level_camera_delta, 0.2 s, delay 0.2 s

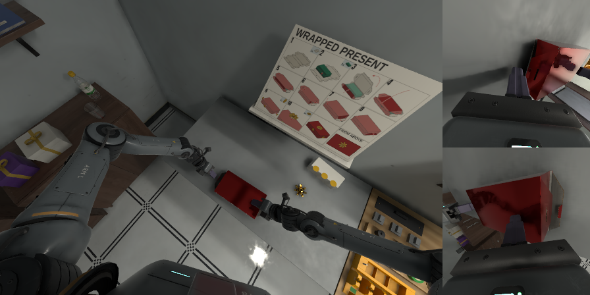R 167 815 36, -48 81 32, 68 58 -45, 0. L -43 866 185, 48 82 -32, 68 -58 -45, 0. Base. Camera 890, 0 92 38, 100 0 0

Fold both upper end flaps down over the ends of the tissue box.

R500511500500500500500 L502507499504500505500 B500500500
